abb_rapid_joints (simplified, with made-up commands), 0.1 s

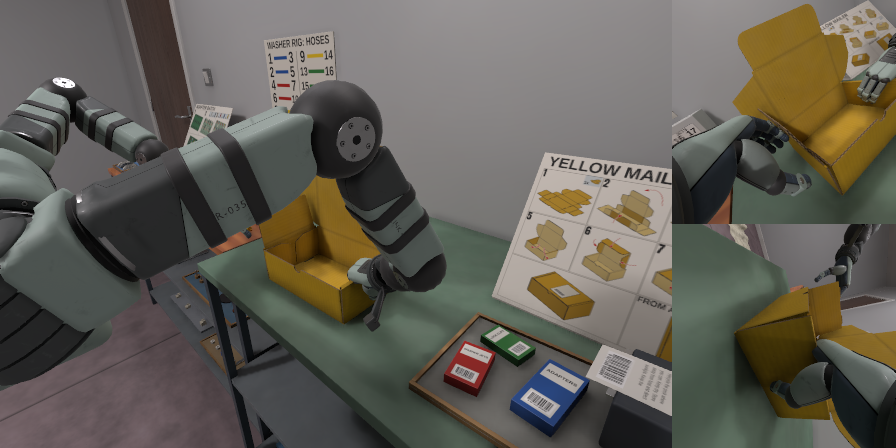R joints 114 13 -3 90 -52 -9 -98, 540 -116 876, 40 21 -89, -6 98 20, 3, tips 11 33 103, 17 48 103, 4 49 104, -10 52 102. L joints 135 57 26 134 6 27 -41, 464 153 970, 17 -43 -88, -96 12 -25, 51, tips 13 -8 105, 18 -71 105, 4 -71 105, -10 -72 102. Torso joints 728. Base. Camera 109 -563 1317, 57 71 -41, 76 -65 -6
T_ROB_R: MoveAbsJ [113.6,13.4,-3.2,89.6,-51.8,-8.9,-97.8], v10, fine, tool0;
T_ROB_R: g_MoveTo 3.2;
T_ROB_R: Set_thumb [10.5,32.8,102.6];
T_ROB_R: Set_index [17.2,47.8,103.3];
T_ROB_R: Set_middle [3.9,49.4,104.4];
T_ROB_R: Set_ring [-10.1,51.5,101.8];
T_ROB_L: MoveAbsJ [134.7,57.3,25.8,133.8,6.4,26.8,-40.7], v10, fine, tool0;
T_ROB_L: g_MoveTo 50.8;
T_ROB_L: Set_thumb [12.6,-7.8,104.5];
T_ROB_L: Set_index [17.5,-71.2,105.3];
T_ROB_L: Set_middle [3.8,-71.4,105.0];
T_ROB_L: Set_ring [-10.3,-72.1,101.9];
Set_torso [728.1];
Set_base [0.0,0.0,0.0];

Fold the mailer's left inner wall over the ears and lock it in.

T_ROB_R: MoveAbsJ [110.9,13.4,-2.8,88.2,-51.5,-7.7,-99.3], v150, fine, tool0;
T_ROB_R: g_MoveTo 0.1;
T_ROB_R: Set_thumb [18.8,68.5,78.7];
T_ROB_R: Set_index [16.7,29.8,93.9];
T_ROB_R: Set_middle [4.1,37.9,98.7];
T_ROB_R: Set_ring [-9.6,46.2,99.8];
T_ROB_L: MoveAbsJ [134.2,41.5,30.0,136.8,15.4,40.9,-26.1], v800, fine, tool0;
T_ROB_L: Set_thumb [12.6,-7.1,104.5];
T_ROB_L: Set_index [17.6,-70.7,105.3];
T_ROB_L: Set_middle [3.8,-70.6,105.0];
T_ROB_L: Set_ring [-10.3,-72.2,101.9];
Set_torso [726.9];
Set_base [-0.1,-0.1,0.0];
